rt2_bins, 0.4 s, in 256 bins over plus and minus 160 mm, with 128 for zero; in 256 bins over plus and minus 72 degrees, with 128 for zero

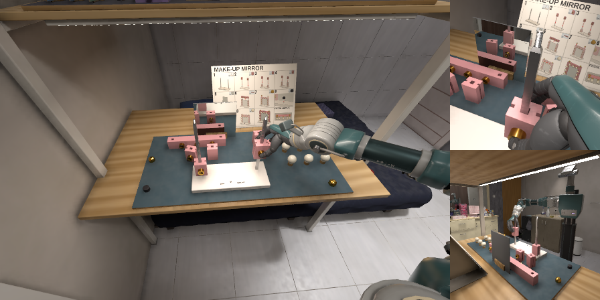R 529 -283 149, 19 48 -86, 97 -20 11, 39, tips 15 18 124, 24 72 126, 7 71 125, -10 42 58, -22 41 53. Base. Head -17 45. Camera 130 -29 595, 68 -21 -71, -29 -96 0

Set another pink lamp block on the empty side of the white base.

0 127 128 79 127 128 128 191 128 128 128 128 128 128 128 128 128 128 128 128 128 128 128 128 128 128 128 128
